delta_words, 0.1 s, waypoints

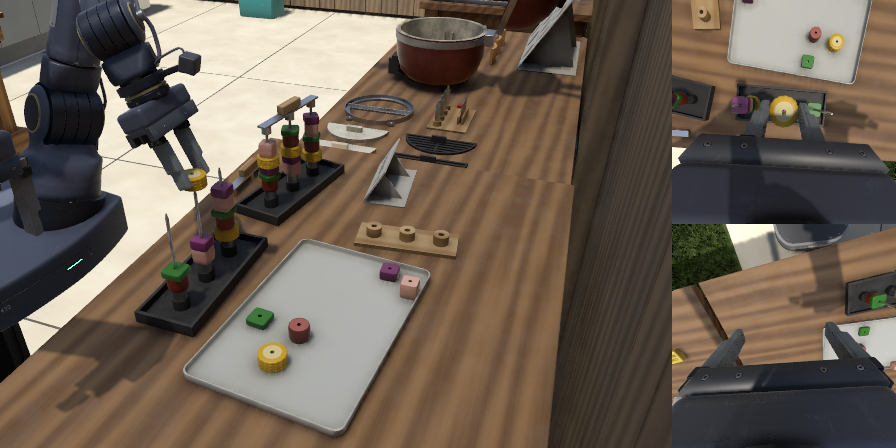R -375 375 541, 0 100 0, 48 0 88, 110. L -215 428 812, 39 91 -14, -35 0 -94, 38. Base. Camera 627, 0 54 84, 100 0 0

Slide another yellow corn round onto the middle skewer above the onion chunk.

R right 0 tipaway 0 L right 1 down 32 tipaway 0 close 3 B500500499
